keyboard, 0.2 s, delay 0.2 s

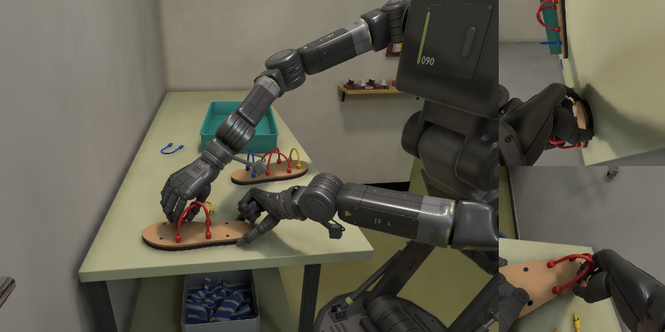R -142 417 613, -29 95 7, -63 -14 -76, 17, tips 15 31 125, 21 65 125, 4 62 125, -13 63 122, -27 65 109. L -18 442 602, -76 64 -11, 14 0 -99, 38, tips 15 -12 125, 15 -85 126, 7 -45 62, -10 -43 56, -22 -41 51. Base. Camera 454, 0 42 91, 100 -1 0

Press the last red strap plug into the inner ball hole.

R> x15 thumb 0 3 0 index 0 -3 1 middle 0 -3 0 ring 0 -3 0 little 0 -3 0 L> x15
